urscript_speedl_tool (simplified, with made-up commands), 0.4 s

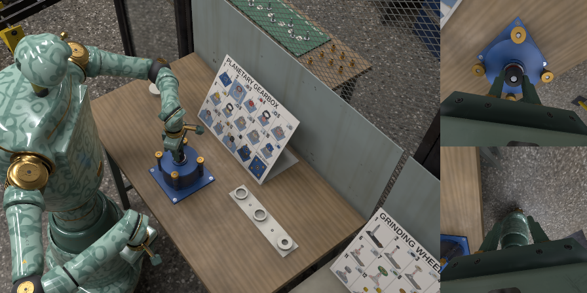R -230 1338 593, 1 100 1, -56 1 -83, 55. L -150 1369 1007, 3 100 -1, -28 0 -96, 35. Base. Camera 1511, 0 80 60, 100 0 0

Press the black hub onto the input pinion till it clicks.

right: speedl(in_tool([0.000, 0.000, 0.000, 0.00, 0.00, 0.00]), a=5)
right: rq_move(127)
left: speedl(in_tool([-0.001, 0.000, 0.010, 0.00, 0.00, 0.00]), a=5)
left: rq_move(147)
set_base([0.000, 0.000, 0.000])
